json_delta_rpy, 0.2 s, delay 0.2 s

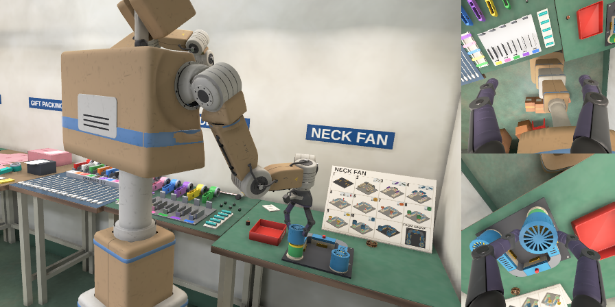R 428 -342 113, 1 0 -100, 25 97 0, 52, tips 0 -34 146, 0 34 146. L 392 117 458, 0 0 -100, 0 -100 0, 126, tips 0 75 146, 0 -74 147. Base. Camera -544 -776 558, 78 60 -18, 62 -78 7

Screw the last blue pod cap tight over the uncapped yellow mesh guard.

{"right": {"position": {"x": -0.3, "y": -0.4, "z": -12.6}, "grip": 0.29}}
